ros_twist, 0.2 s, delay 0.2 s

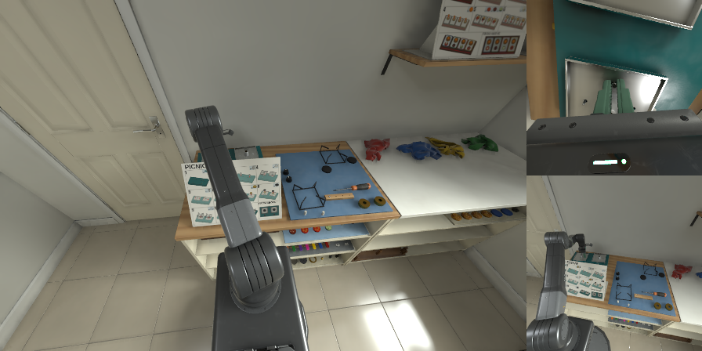R 763 163 72, 0 0 -100, -93 -37 0, 8. Base. Head -6 46. Camera -87 -7 759, 69 -8 -72, -11 -99 0

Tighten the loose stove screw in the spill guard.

twist: {linear: {x: -0.001, y: -0.002, z: -0.001}, angular: {x: -0.02, y: -0.01, z: -2.22}}
gripper: {position: 0.000}
cmd_vel: {linear: {x: 0.000, y: 0.000}, angular: {z: 0.00}}
head: {pan: 0.00, tilt: 0.00}
